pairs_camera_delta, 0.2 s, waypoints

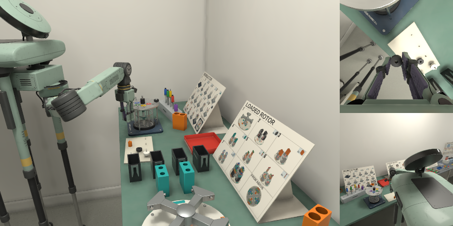R -218 22 1281, 3 93 36, 85 17 -51, 27. Base. Camera 624, -3 -93 -36

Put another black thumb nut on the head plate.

position x=-6 y=-37 z=+25 rotation rx=-0.8 ry=-26.6 rz=-10.1 grip=-9 | base forward=+0 left=+0 turn_left=+0.0
